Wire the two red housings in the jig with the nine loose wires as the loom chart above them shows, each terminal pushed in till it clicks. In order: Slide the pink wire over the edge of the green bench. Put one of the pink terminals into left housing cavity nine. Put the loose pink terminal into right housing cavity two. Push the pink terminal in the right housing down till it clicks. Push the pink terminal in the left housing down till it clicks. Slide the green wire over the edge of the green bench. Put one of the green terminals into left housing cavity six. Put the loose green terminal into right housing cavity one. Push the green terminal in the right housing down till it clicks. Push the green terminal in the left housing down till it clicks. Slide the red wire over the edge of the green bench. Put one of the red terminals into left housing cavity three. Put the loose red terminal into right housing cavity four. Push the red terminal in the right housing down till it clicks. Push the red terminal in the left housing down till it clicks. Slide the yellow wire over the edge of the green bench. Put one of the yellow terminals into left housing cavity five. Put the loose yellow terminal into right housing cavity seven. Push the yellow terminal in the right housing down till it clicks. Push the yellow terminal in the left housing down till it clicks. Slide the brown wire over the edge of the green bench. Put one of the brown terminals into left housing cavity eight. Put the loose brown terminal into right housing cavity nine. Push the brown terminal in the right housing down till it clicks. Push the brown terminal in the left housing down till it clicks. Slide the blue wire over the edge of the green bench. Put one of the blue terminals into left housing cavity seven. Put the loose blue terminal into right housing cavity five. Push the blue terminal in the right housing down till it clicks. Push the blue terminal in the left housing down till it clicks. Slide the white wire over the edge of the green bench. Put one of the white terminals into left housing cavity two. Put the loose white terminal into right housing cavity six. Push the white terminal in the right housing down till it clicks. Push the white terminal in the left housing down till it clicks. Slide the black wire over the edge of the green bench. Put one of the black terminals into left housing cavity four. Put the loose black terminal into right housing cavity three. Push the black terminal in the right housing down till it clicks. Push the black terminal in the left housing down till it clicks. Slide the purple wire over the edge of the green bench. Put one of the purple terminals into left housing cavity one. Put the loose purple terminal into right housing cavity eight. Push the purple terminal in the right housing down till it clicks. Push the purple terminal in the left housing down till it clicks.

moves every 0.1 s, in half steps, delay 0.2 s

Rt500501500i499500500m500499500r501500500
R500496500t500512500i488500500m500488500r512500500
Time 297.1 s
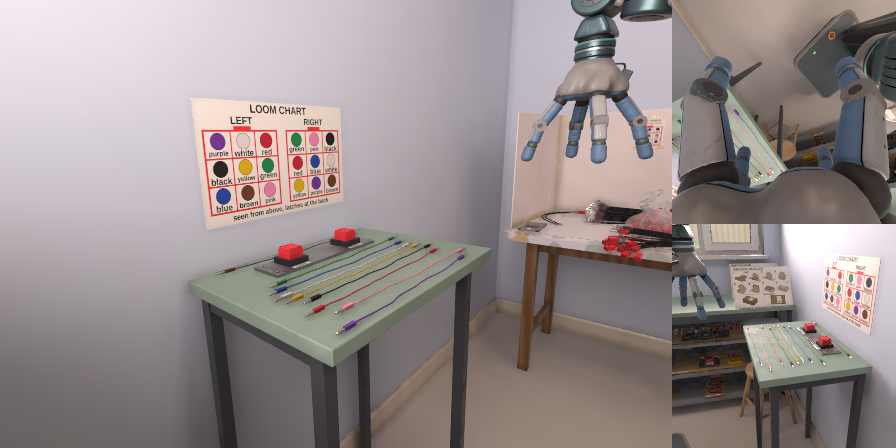C512 R614507422500600500465500407161t500407658i593500658m500593658r407500658e657462367

R500490500
R500490500t500511499i489500499m500489499r511500499
Rt500510499i490500499m500490499r510500499
Rt500511500i489500500m500489500r511500500
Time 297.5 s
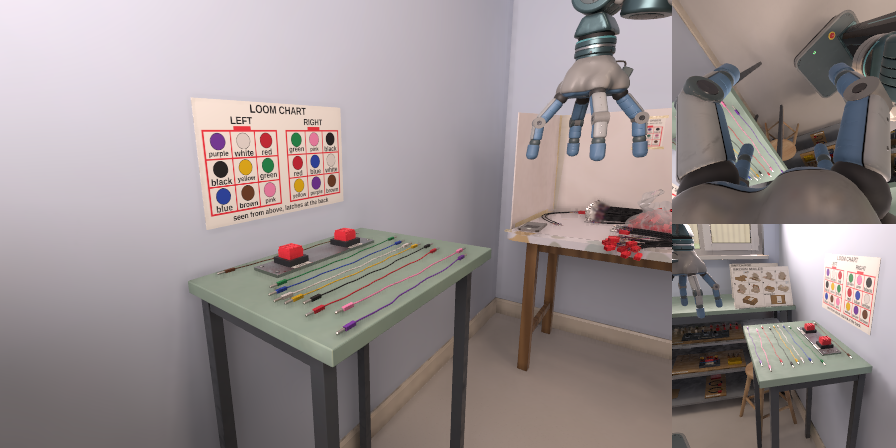C512 R614506422500600500464500407144t500419658i582500658m500582658r418500658e657462368

Rt500513500i488500500m500488500r512500500
Rt500513500i488500500m500488500r512500500
Rt500512500i488500500m500488500r512500500
Rt500512500i488500500m500488500r512500500 B506500506
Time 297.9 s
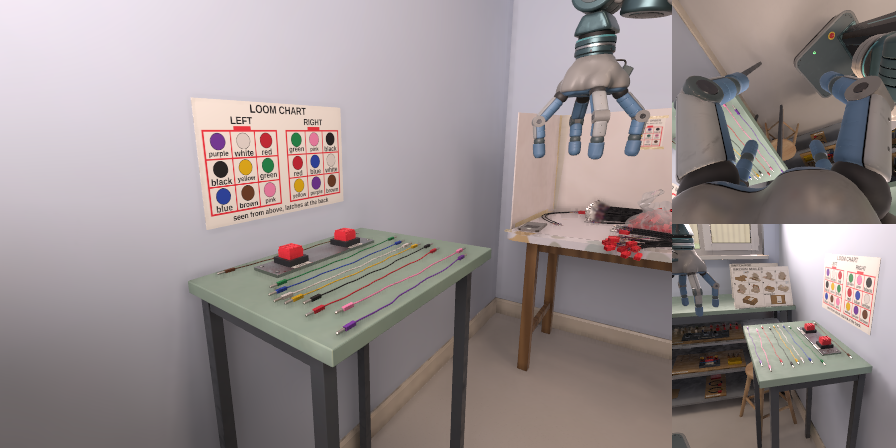C512 R614505422500600500464500407116t500434657i569500658m500569658r431500658e657462368

Rt500512500i488500500m500488500r512500500 B519500518
Rt500512500i488500500m500488500r512500500 B534501533
R492502501t500512500i488500500m500488500r512500500 B546502545
Rt500512500i488500500m500488500r512500500 B553503551
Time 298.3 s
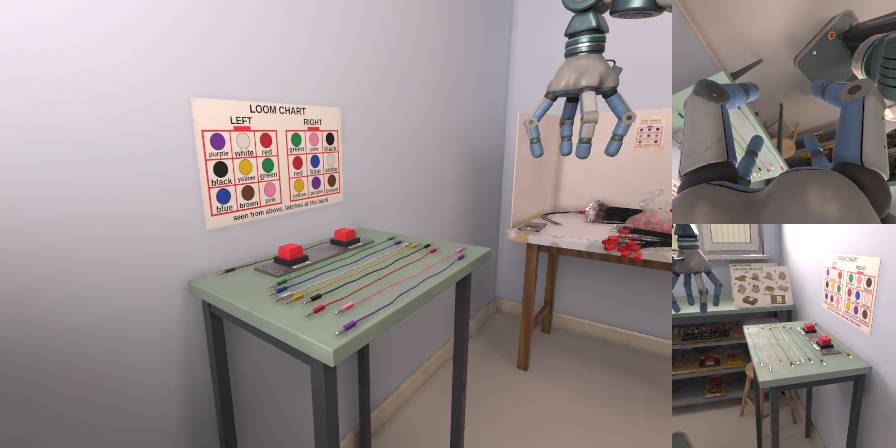C512 R602505422500600500469500405087t500449657i555500658m500555658r445500658e647462370

Rt500512500i488500500m500488500r512500500 B555503550
Rt500512500i488500500m500488500r512500500 B552502546
Rt500512500i487500500m500487500r513500500 B543502538
Rt500512500i487500500m500487500r513500500 B531501529
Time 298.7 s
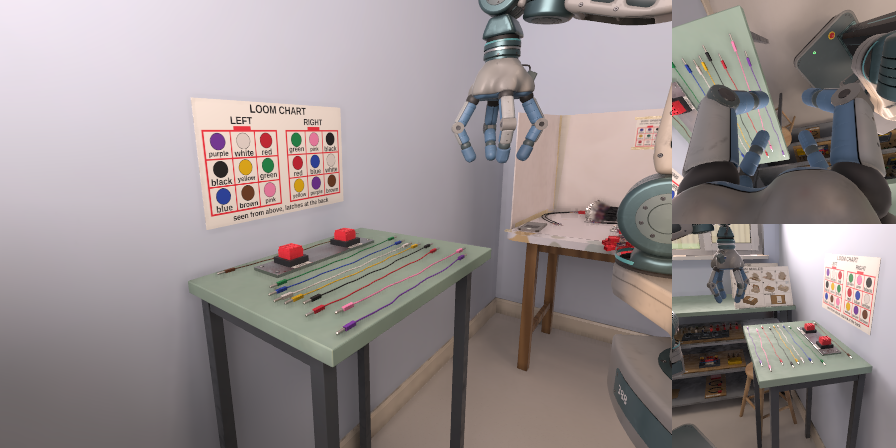C512 R564506420500600500485500401058t500464658i541500658m500541658r459500658e618462376

Rt500505500i487500500m500487500r513500500 B516500514
Rt500505500i494500500m500494500r506500500 B509500499
Ri494500500m500494500r506500500 B516500490
R498500501t500505498i493500497m500493497r507500497 B532500482
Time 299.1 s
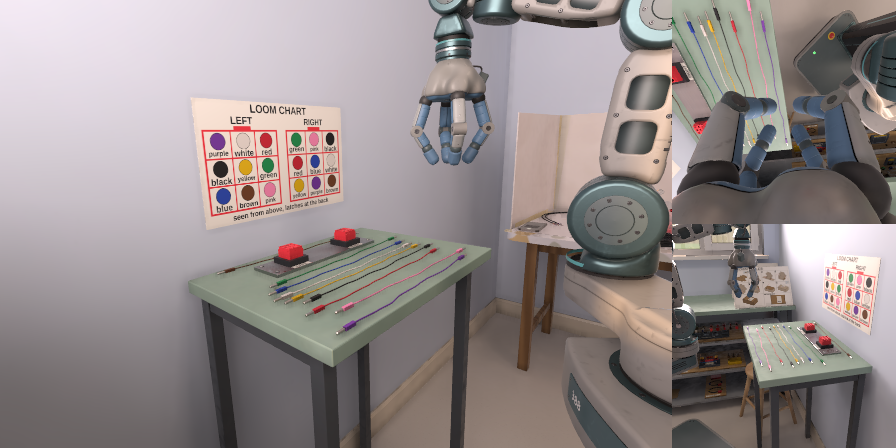C512 R551505418500600500489500401034t500474658i527500658m500527658r473500658e606462377

Rt500513494i480500491m500480491r520500491 B544499477
Rt500500501i499500500m500499500r501500500 B550499473
R503500501t500497502 B550499475
B543499479
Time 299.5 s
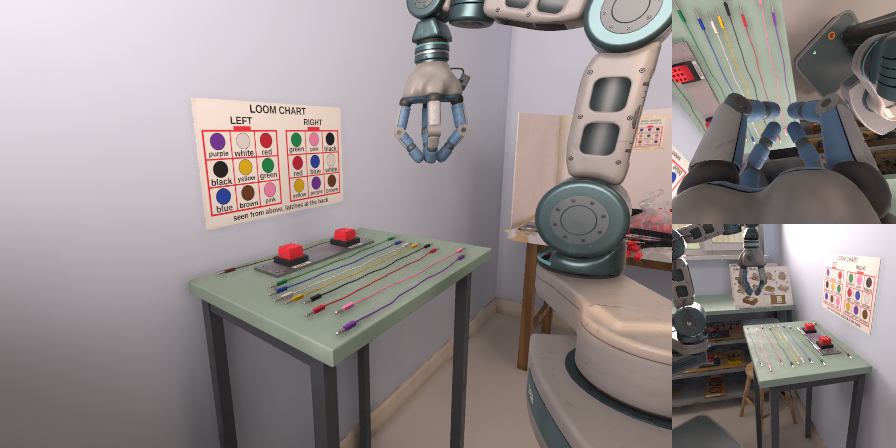C512 R539505424500600500483500401013t500483654i515500653m500515653r485500653e591462380

B531500484
R504498499t500499500 B516500492
hold
hold
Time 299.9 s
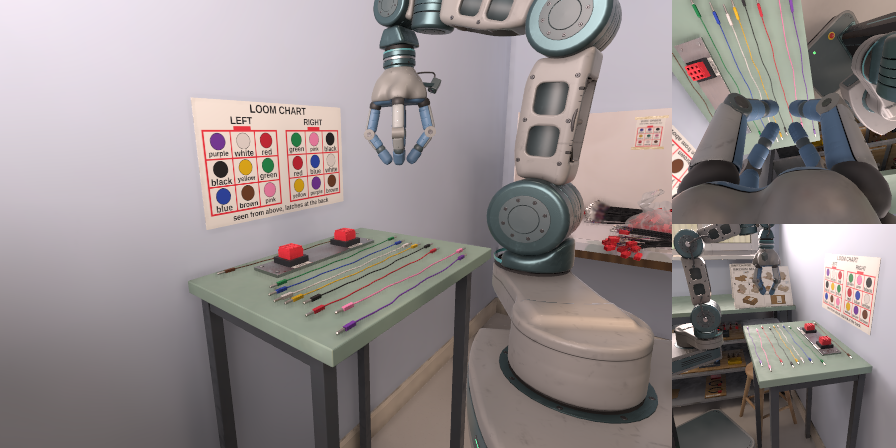C512 R529506430500600500478500402027t500477657i523500657m500523657r477500657e579462383

hold
hold
R500498500 B500500500
R500488500e500488500
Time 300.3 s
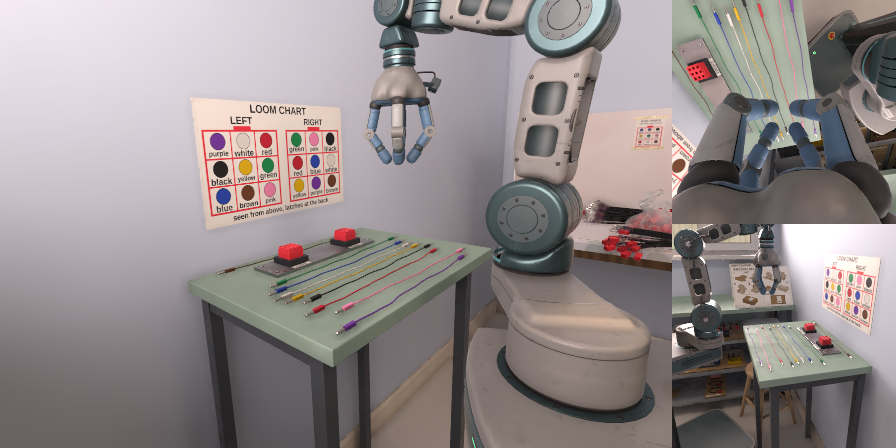C512 R529505430500600500478500402028t500477657i523500657m500523657r477500657e579462383

R500472500e500472500
R500458500e500460500
R500448500e498458501
R500452500e496458501
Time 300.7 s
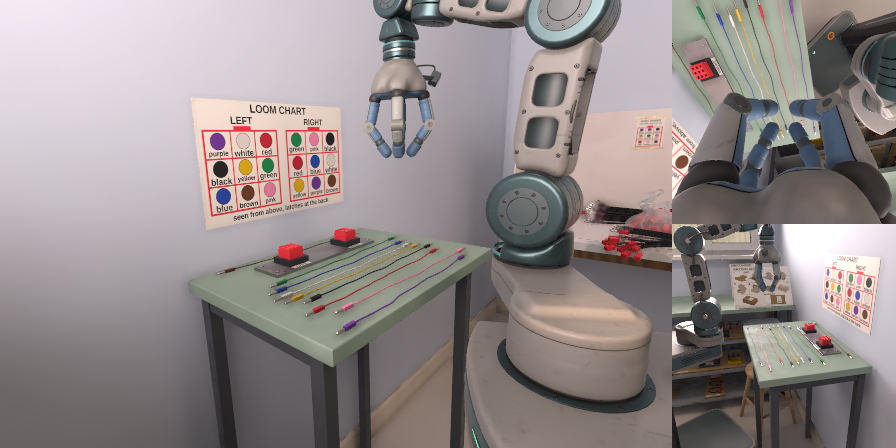C512 R529500430500600500478500402028t500477657i523500657m500523657r477500657e579457383

R500458500e498458501
R500458500e500458500
R500458500e500458500
R500464500e502458499
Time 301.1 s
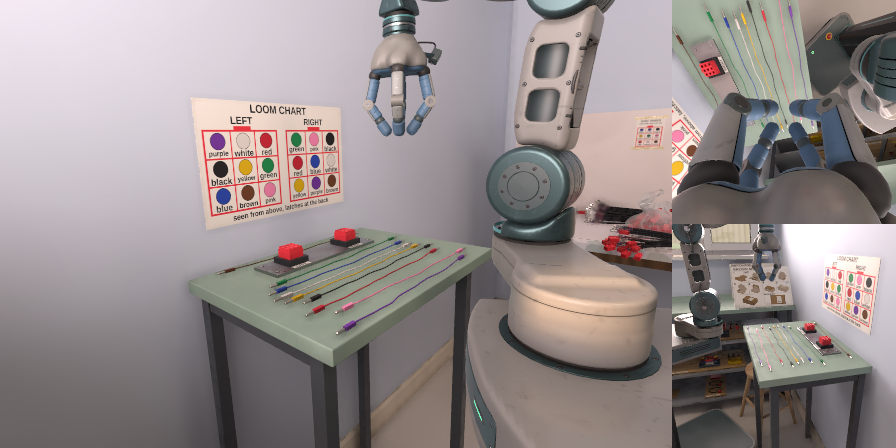C512 R529490430500600500478500402028t500477657i523500657m500523657r477500657e579448383

R500476500e504462499
R500490500
hold
hold
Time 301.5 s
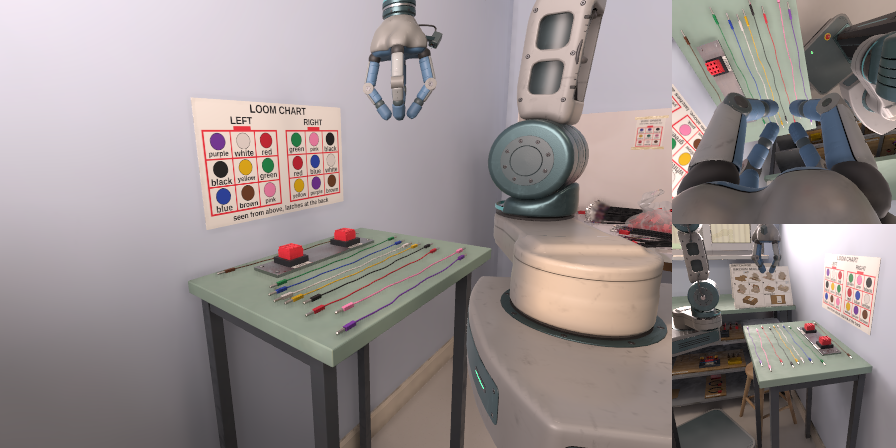C512 R529484430500600500478500402028t500477657i523500657m500523657r477500657e579441382

hold
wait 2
R495502504500502500500
R488508513503506501500
R476518526503512503500
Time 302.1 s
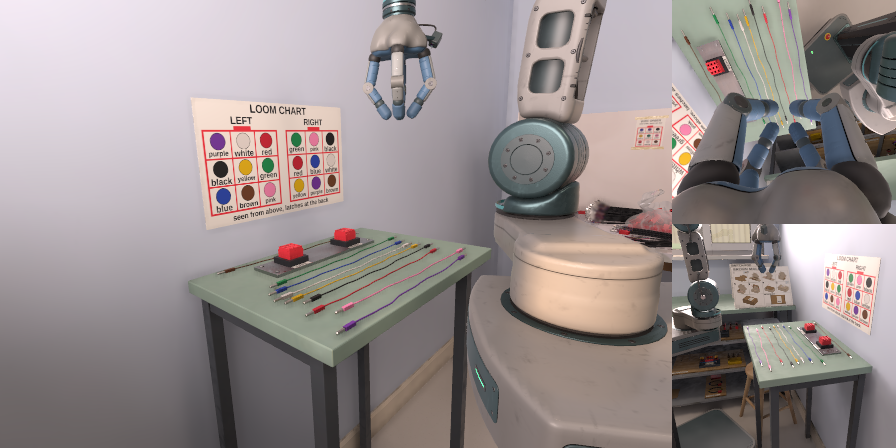C512 R529484430500600500478500402028t500477657i523500657m500523657r477500657e579441383

R464526537504520505500e469498509
R455534546505524507500e459498509
R447544552507528508500e453500511
R442550558508534510500e450500514
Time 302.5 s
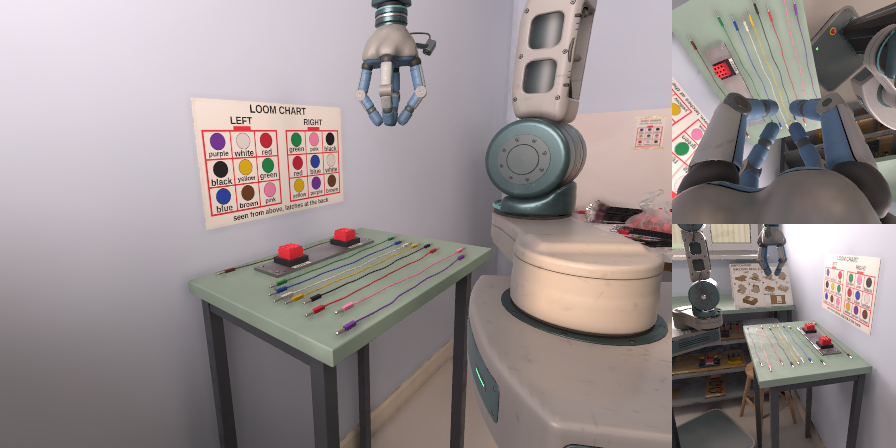C512 R523489436498600502467501406028t500477657i523500657m500523657r477500657e573441385

R438556563509538512500e444500514
R434560565508542516500e439500514
R434564563507544519500e437500513
R438566557505546519500e436500511
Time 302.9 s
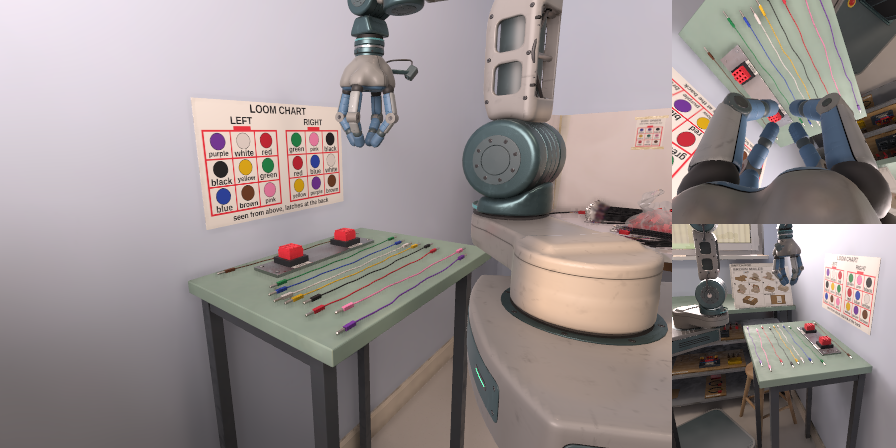C512 R510500449492599508444502417028t500477657i523500657m500523657r477500657e560441389

R442566551505548519500e440502510
R445564546506548521500e443504506
R450560538504546522500e446504503
R458556530502544523500e449502502
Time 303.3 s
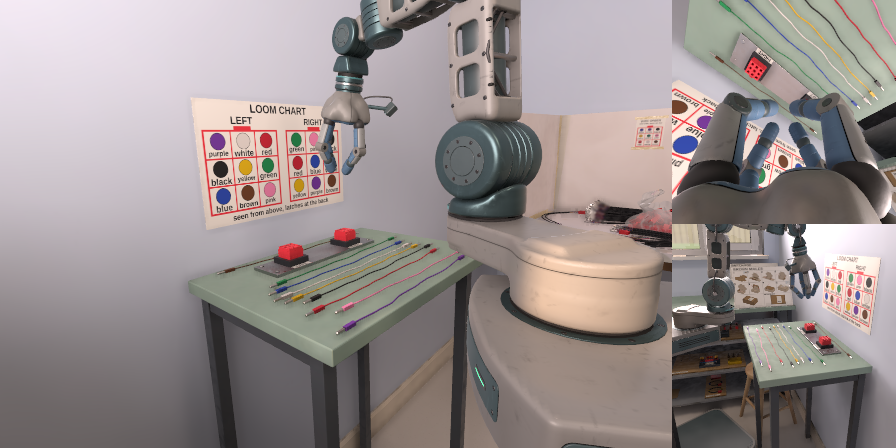C512 R496516463481597517417494444028t500477657i523500657m500523657r477500657e547441392

R464552524501542521500e458502501
R470546517501538521500e463504499
R477540513501534519500e469504497
R482532509500530517500e475504496
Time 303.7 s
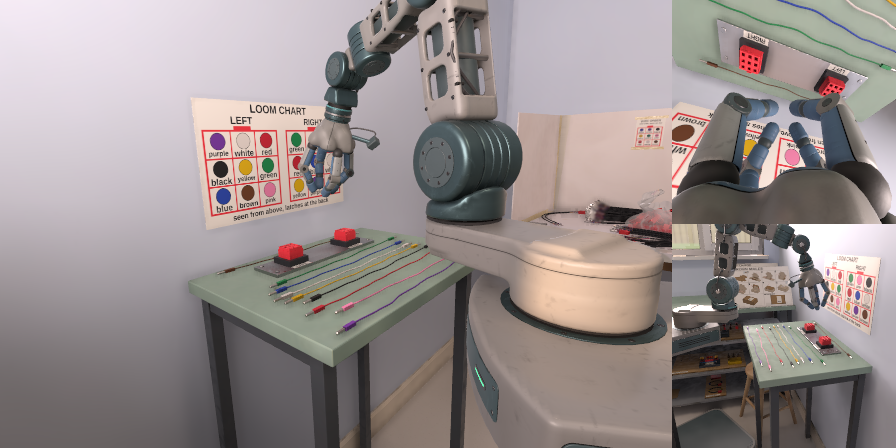C512 R488526468474594523407482469028t500477657i523500657m500523657r477500657e537442393

R487524505499524513500e480502497
R492518503499516509500e486502497
R496510500500510506500
R497504499
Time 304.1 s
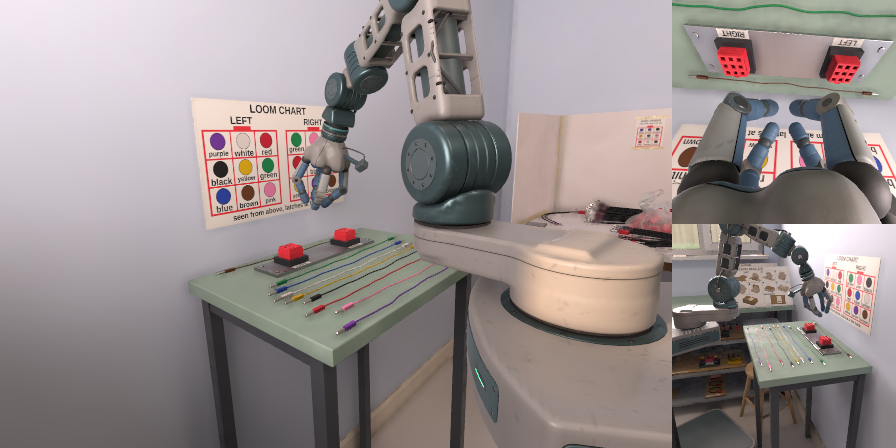C512 R484533470469591528405471488028t500477657i523500657m500523657r477500657e533443393

R500500500
hold
hold
R509500484500512496500t500496500i504500500m500504500r496500500
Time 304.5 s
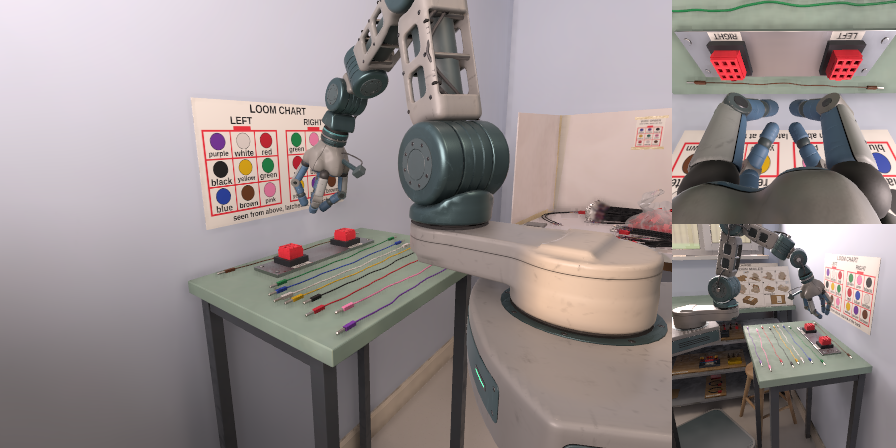C512 R484534470468590529405469491028t500477657i523500657m500523657r477500657e532443393

R517504464500524494500
R522504445498536490500
R528506438499546485500i502500500m500502500r498500500
R531508433498552484500
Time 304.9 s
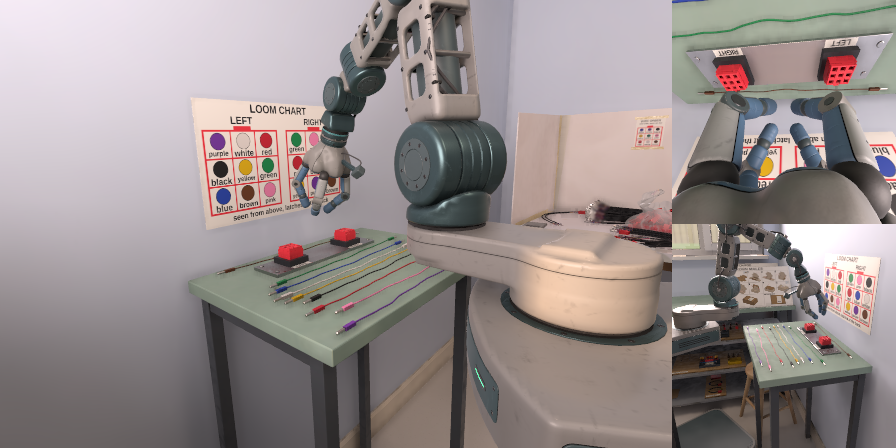C512 R488534462479592534404474511035t500473657i527500657m500527657r473500657e531442385

R530508431498552484500
R531506433498552484500
R531508435496552484500
R530508436496552484500
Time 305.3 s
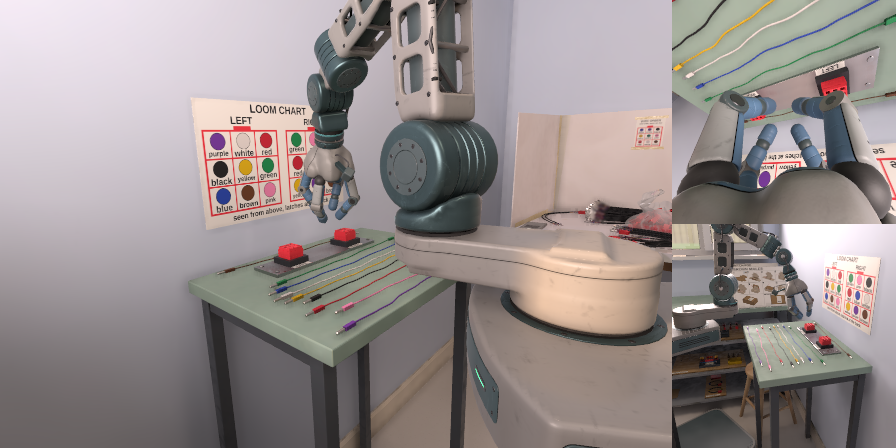C512 R495536449500593537411483542036t500473657i527500657m500527657r473500657e527441372

R530508436498552484500
R531510433498552484500
R532512431498552484500
R536514429497552486500
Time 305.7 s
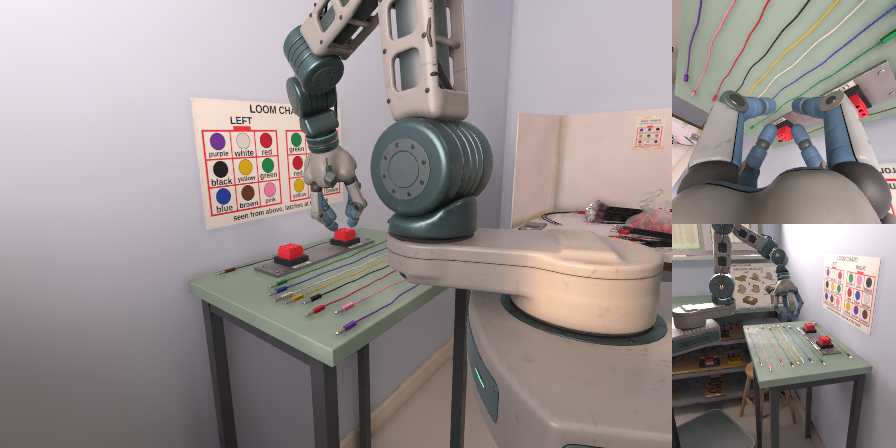C512 R502538435523592531432492573036t500473657i527500657m500527657r473500657e522441366

R537518427497550486500
R537524427497544486500
R536528429498538488500
R534530432498534490500
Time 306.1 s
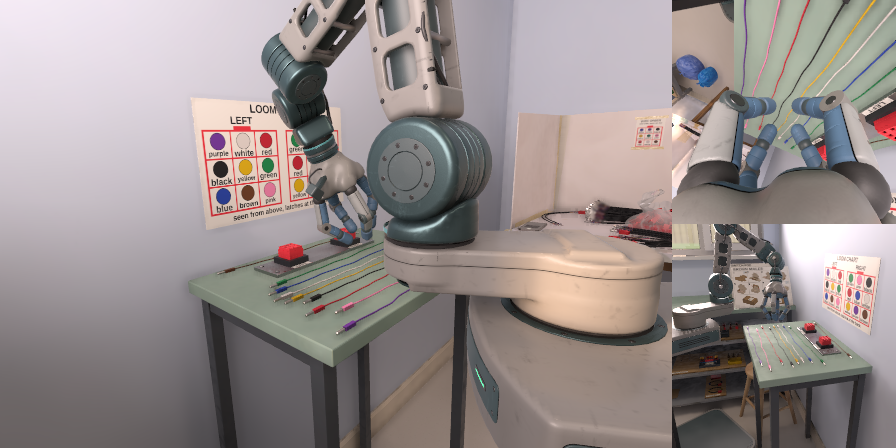C512 R510542419541589518462499592036t500473657i527500657m500527657r472500657e517442364

R533532434498530490500
R526526448497524492500
R518518463499516496500
R510510481499508498500
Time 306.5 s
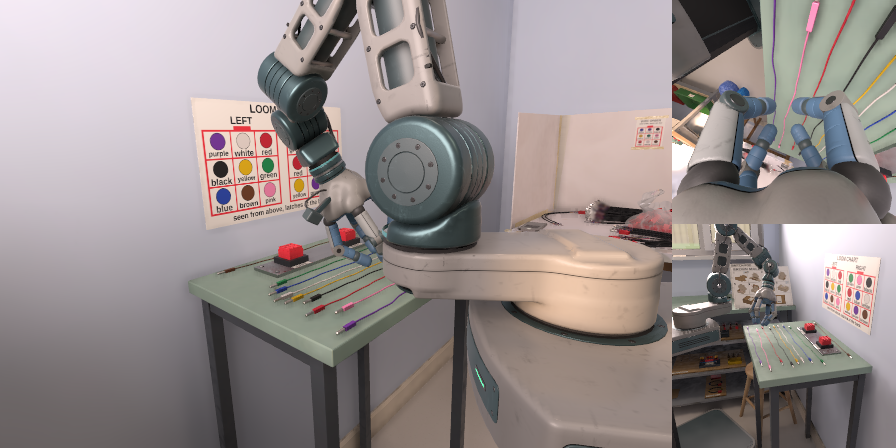C512 R517548405550586507483501599036t500473657i527500657m500527657r472500657e514442362

hold
hold
hold
R496516500
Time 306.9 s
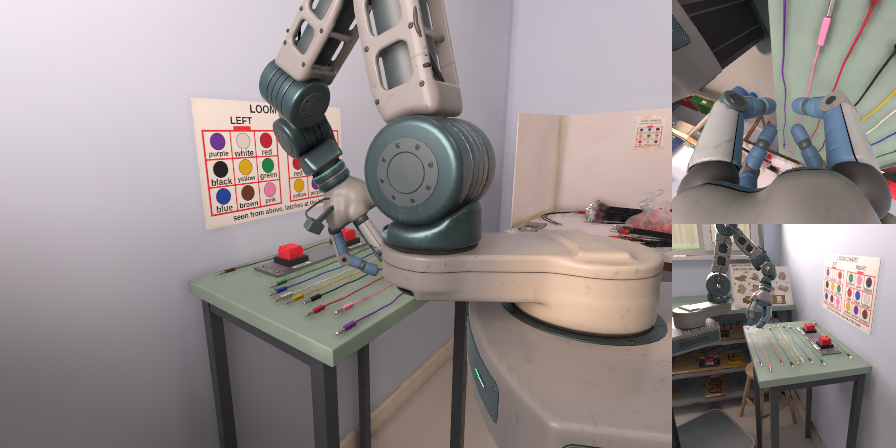C512 R518549403551586505487501599036t500473657i527500657m500527657r472500657e514442362

R490534497
R493540498
R497536499e471512513
R500528500e477512508
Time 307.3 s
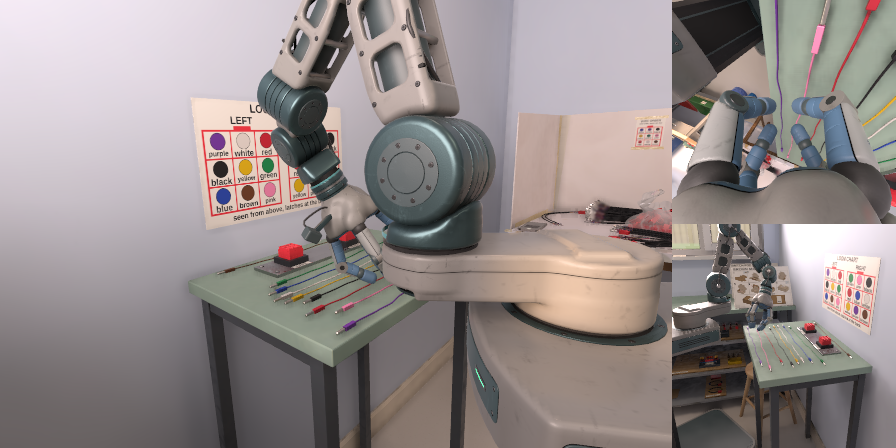C512 R517555403551586505487502599036t500473657i527500657m500527657r472500657e509444365

R500522500
R500512500
hold
hold
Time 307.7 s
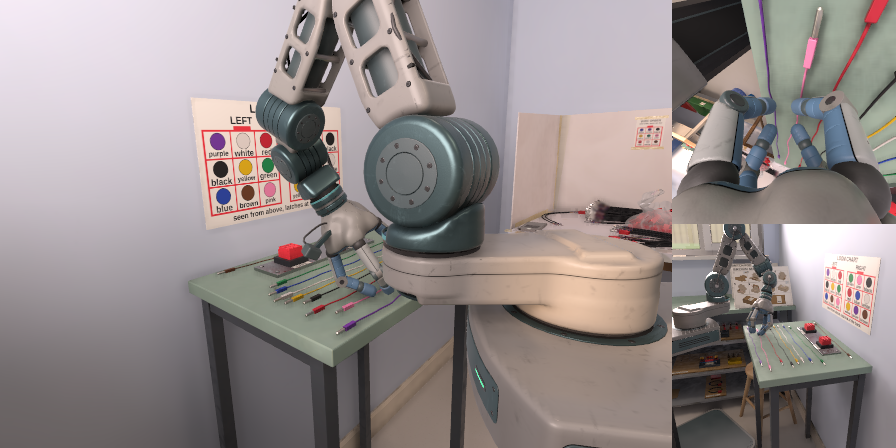C512 R517559403551586505487502599036t500473657i525500656m500527657r472500657e506446366

R491500488i504500502
R478500476
R464500460i505500502
R459500451i506500502
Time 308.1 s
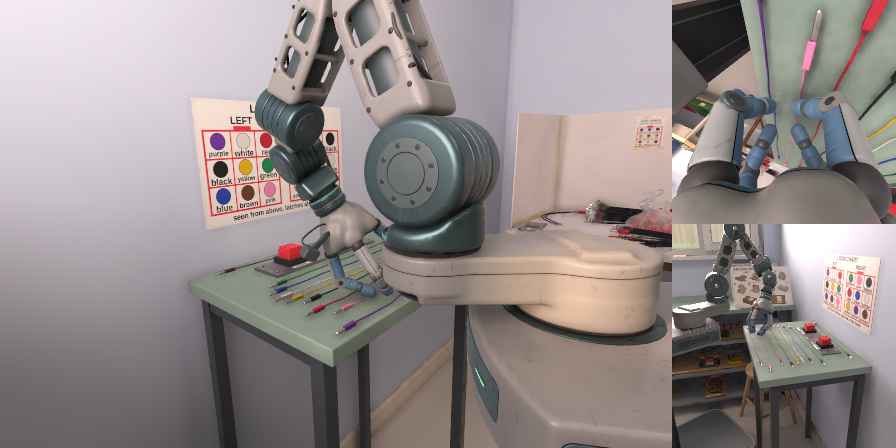C512 R515559400551586505487501599036t500473657i525500656m500527657r472500657e505446365

R456500450i506500503
R457500452i507500503
R457500452
R459502453
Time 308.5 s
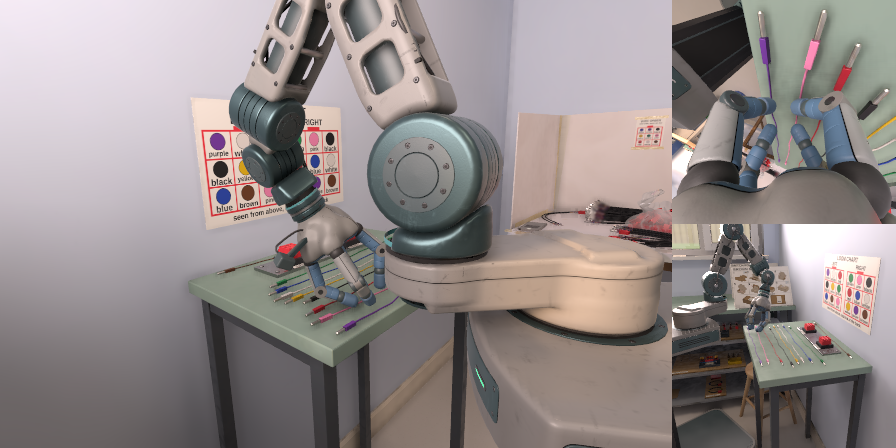C512 R506559390551586506487501599036t500473657i525500657m500527657r472500657e502446358

R459502453i507500502
R457502454i508500502
R457502454
R460502455498500501500i509500503
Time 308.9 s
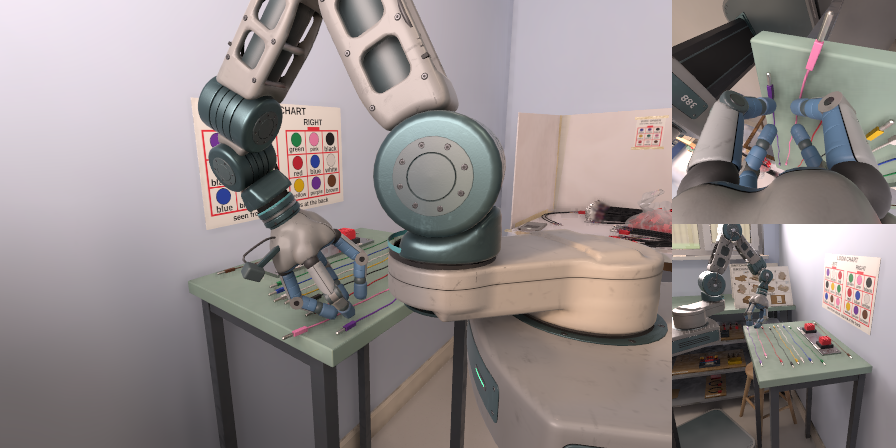C512 R497559380551586506487501599036t500473657i525500657m500527657r472500657e499447352

R470502464i509500503
R478500476
R483494483i510500503
R484488485500500500500t500504500i502500502m500496500r504500500
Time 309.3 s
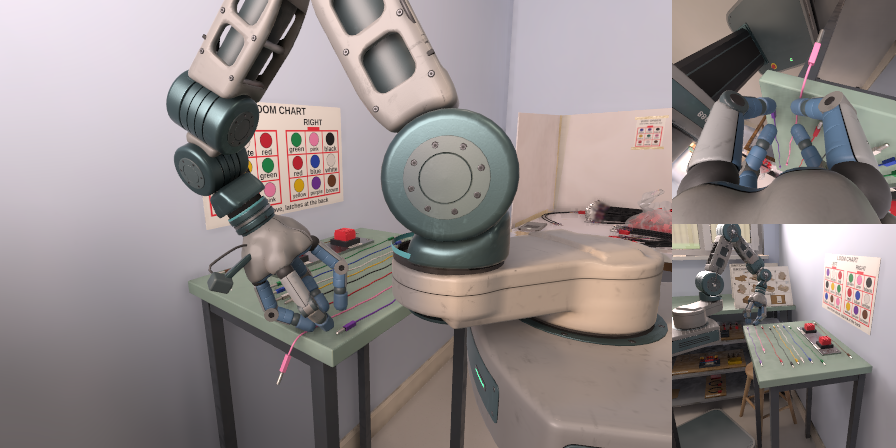C512 R490559373551586505487501599036t500473657i526500657m500527657r472500657e496448347

R480488480506500504500t500509496i485500494m500485494r515500494
R473492472515500507500t500503500i494500499m500497500r503500500
R466502466525498510500t500511495i479500490m500483492r517500492
R462512465531496514500t500496502i502500501m500504502r496500502
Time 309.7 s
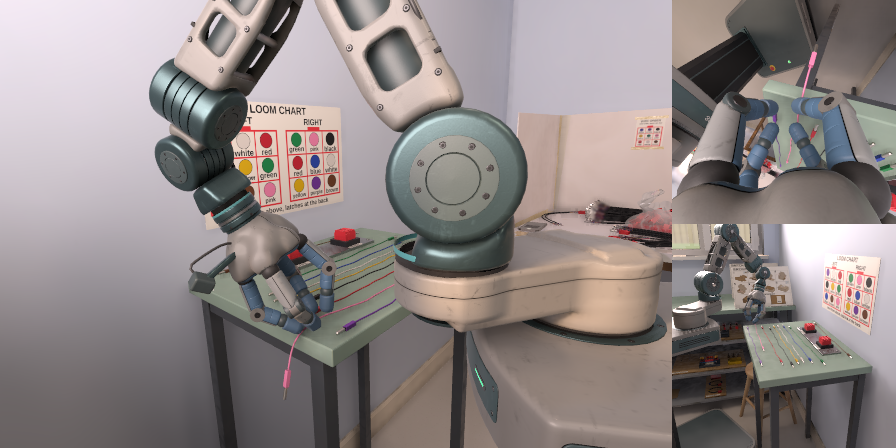C512 R485557367548587512487493599022t500478656i521500656m500519655r481500655e497448342

R460518466533496515500t500507496i486500493m500488494r513500494
R464518466533498515500t500494503i509500504m500509504r491500504
R469514473526498514500i508500504m500508504
R479508482519498510500
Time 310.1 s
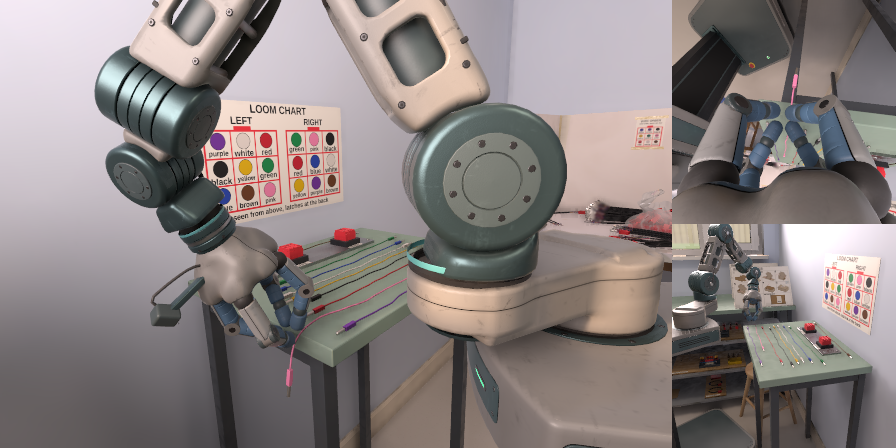C512 R477560361539586532487471595013t500482654i513500653m500514653r487500653e495450330

R490504491
R497502497503498501500r498500501
hold
hold
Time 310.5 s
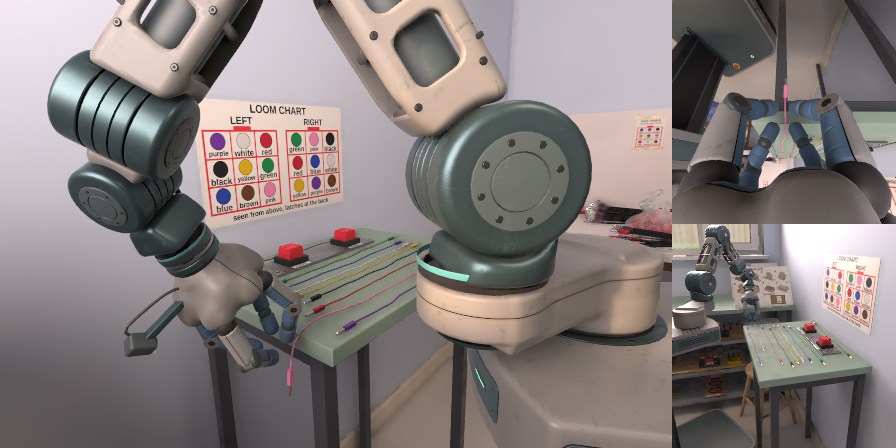C512 R474561359535585540487462592028t500477657i523500658m500523658r477500657e493451325

hold
hold
R503518503498500501500
R505536507497500503500
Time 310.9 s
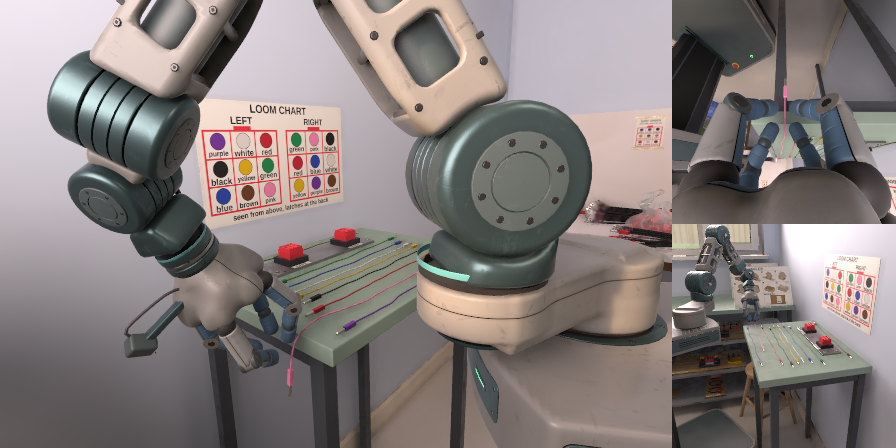C512 R474561359535585540487463592028t500477657i523500658m500523658r477500657e493451325

R507554512495500504500
R510562515495500504500
R516550520497500503500
R517530522497500503500t500504500i495500500m500495500r504500500
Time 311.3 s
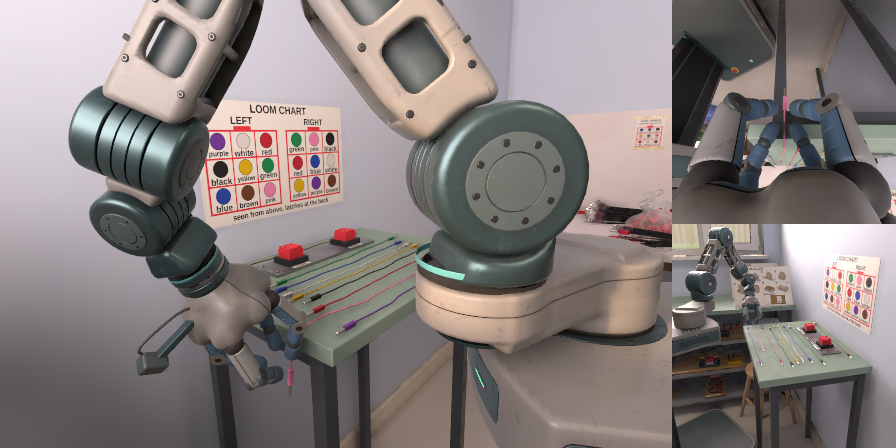C512 R476574362533587537488465593028t500477657i523500658m500523658r477500657e488455328

R516514520
R512506515t500504500i494500500m500494500r505500500
R507502506t500504500i494500500m500494500r505500500
Rt500504500i494500500m500494500r505500500
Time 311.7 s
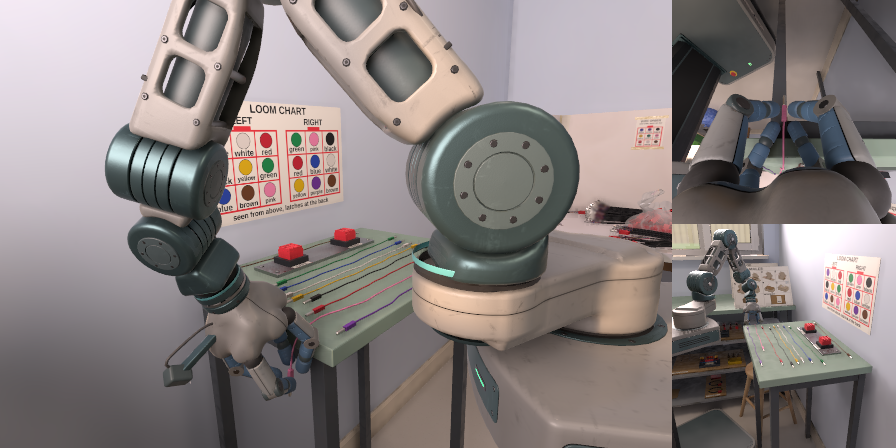C512 R479577365532587536488466593019t500481657i518500658m500518658r481500657e486456331

Rt500505500i494500499m500494499r504500500
Rt500505500i494500499m500494499r505500500
R500500500t500505500i495500500m500495500r505500500
Rt500501499i499500499m500499499r501500499
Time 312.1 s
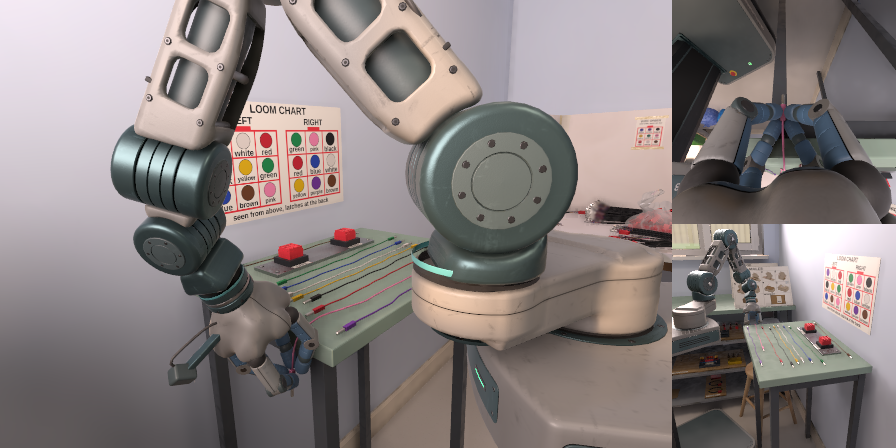C512 R479577365532587536488466593009t500485658i513500658m500513657r485500658e487456331

Rt500507496i488500493m500488493r512500493
Rt500514491i477500485m500477485r522500486
Rt500518489i471500480m500472480r528500481
R500496500t500517489m500473481
